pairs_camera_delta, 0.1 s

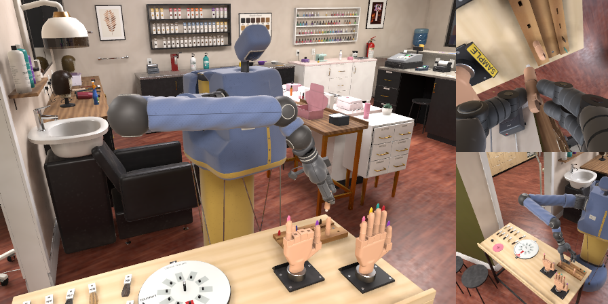R 341 145 1127, 49 72 48, 3 -57 82, 14, tips 0 -16 178, 15 15 178, -15 27 178. Base. Camera 767, -2 -93 -36

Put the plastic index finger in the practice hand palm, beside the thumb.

position x=-33 y=-4 z=-45 rotation rx=-0.1 ry=+1.2 rz=+0.9 grip=-14 thumb thumb_x=+0 thumb_y=+5 thumb_z=-3 index index_x=+0 index_y=-10 index_z=-4 middle middle_x=+0 middle_y=+0 middle_z=+0
